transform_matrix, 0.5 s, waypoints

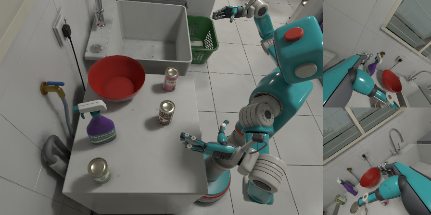R 375 -85 1211, -6 99 -13, 99 4 -12, 63, tips 10 -8 81, 14 69 82, 3 70 83, -8 70 80, -19 69 68. L 123 386 1253, 87 -47 -11, -46 -88 14, 63, tips 10 24 70, 14 -86 73, 3 -87 71, -8 -87 70, -20 -82 56. Camera 68 644 1676, 32 -44 -84, -71 -69 10
right matrix: 0.117 0.991 -0.060 0.375 0.135 0.044 0.990 -0.085 0.984 -0.124 -0.129 1.211; gripper: 0.063; thumb: 0.010 -0.008 0.081; index: 0.014 0.069 0.082; middle: 0.003 0.070 0.083; ring: -0.008 0.070 0.080; little: -0.019 0.069 0.068
left matrix: 0.159 -0.459 0.874 0.123 0.069 -0.878 -0.474 0.386 0.985 0.136 -0.108 1.253; gripper: 0.063; thumb: 0.010 0.024 0.070; index: 0.014 -0.086 0.073; middle: 0.003 -0.087 0.071; ring: -0.008 -0.087 0.070; little: -0.020 -0.082 0.056

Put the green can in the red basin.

right matrix: 0.116 0.991 -0.060 0.375 0.135 0.044 0.990 -0.085 0.984 -0.123 -0.128 1.211
left matrix: 0.204 -0.405 0.891 0.138 0.053 -0.904 -0.424 0.408 0.977 0.134 -0.163 1.234; thumb: 0.010 0.021 0.074; index: 0.014 -0.082 0.074; middle: 0.003 -0.082 0.075; ring: -0.008 -0.083 0.073; little: -0.019 -0.079 0.059
